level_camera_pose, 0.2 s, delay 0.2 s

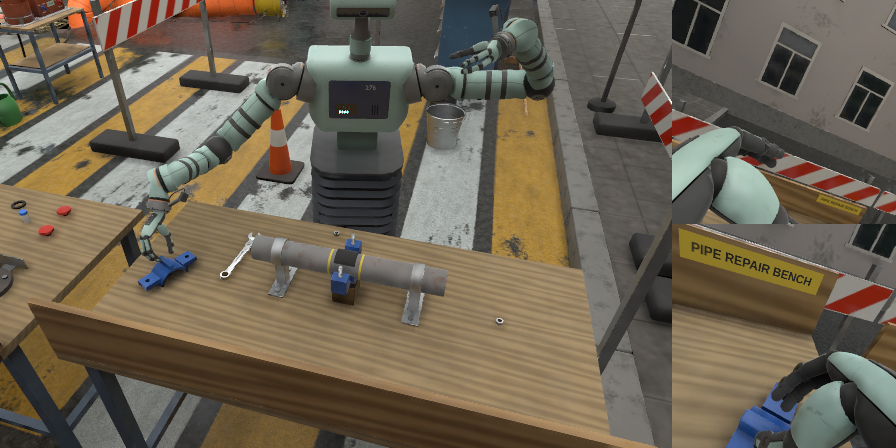R -465 883 999, 34 89 -29, -65 0 -76, 28, tips 12 19 104, 20 60 105, 5 60 105. L 294 410 1155, -96 28 -8, -5 10 99, 81, tips 13 10 103, 18 -89 104, 3 -89 105. Base. Camera 1760, 0 61 79, 100 0 0
R384721500534589471435500424028t500500500i500500500m500500500 L573602539404528492495510599081t500500500i500500500m500500500 B500500500

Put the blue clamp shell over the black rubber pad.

R384726500 L573602539404529492495510599081
